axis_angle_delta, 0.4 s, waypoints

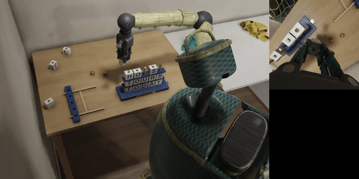R 600 -249 234, 2 0 -100, 100 -6 2, 31. Base. Camera -58 623 1178, 36 -56 -75, -80 -60 6

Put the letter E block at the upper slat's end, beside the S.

position: -12.7 -9.6 4.7; rotation: 0.00 0.04 -1.00 21.0; gripper: 2.1
